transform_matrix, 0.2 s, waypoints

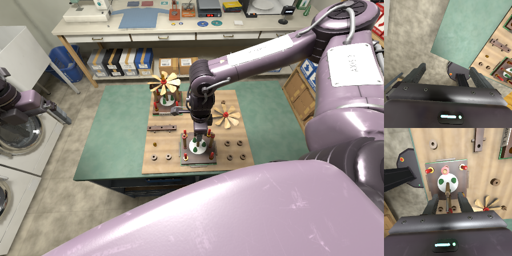R 397 -177 174, 0 0 -100, 93 -36 0, 48. L 533 293 322, 0 0 -100, 0 -100 0, 110. Base. Head -23 59. Camera 120 -27 732, 48 -21 -86, -39 -92 0
right matrix: 0.356 0.935 -0.001 0.397 0.935 -0.356 0.002 -0.177 0.002 -0.002 -1.000 0.174; gripper: 0.048
left matrix: 1.000 0.000 -0.002 0.533 0.000 -1.000 0.000 0.293 -0.002 0.000 -1.000 0.322; gripper: 0.110
base: 0.000 0.000 0.000
head: -0.405 1.022

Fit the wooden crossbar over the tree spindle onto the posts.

right matrix: 0.359 0.933 0.000 0.414 0.933 -0.359 0.005 -0.162 0.005 -0.002 -1.000 0.244
left matrix: 1.000 0.000 0.000 0.533 0.000 -1.000 0.000 0.294 0.000 0.000 -1.000 0.322
head: -0.402 1.022
